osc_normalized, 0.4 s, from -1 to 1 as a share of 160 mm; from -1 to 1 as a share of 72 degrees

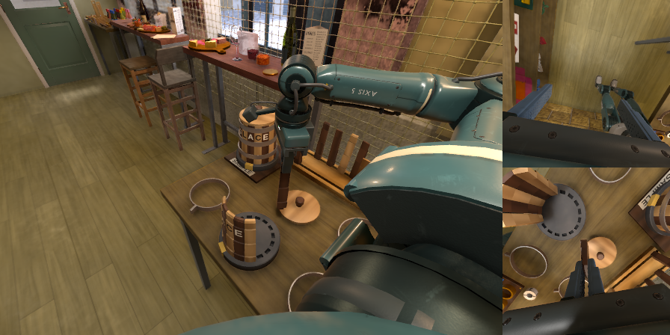R 330 -392 1077, 1 -1 -100, 80 -60 1, 7. L 372 411 1297, 0 0 -100, 0 -100 0, 110. Base. Head -43 41. Camera 91 -58 1425, 55 -51 -66, -68 -73 0

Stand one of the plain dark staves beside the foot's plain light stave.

[-0.198, 0.562, -0.082, -0.002, 0.001, 0.216, 1.00, 0.000, 0.000, 0.000, 0.000, 0.000, 0.000, -1.00, 0.000, 0.000, 0.000, 0.000, 0.000]
